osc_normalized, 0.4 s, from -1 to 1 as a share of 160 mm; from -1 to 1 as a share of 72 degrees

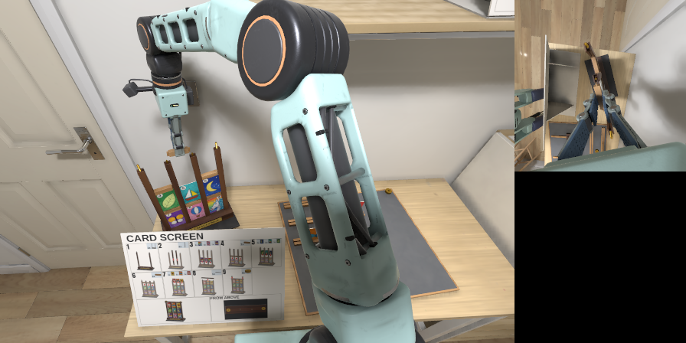R 533 318 384, -4 9 -99, 93 38 0, 12. Base. Camera 0 130 830, 69 -4 -72, -5 -100 0

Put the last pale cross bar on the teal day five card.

[-0.004, 0.007, -0.092, -0.007, -0.003, 0.000, 1.00, 0.000, 0.000, 0.000]
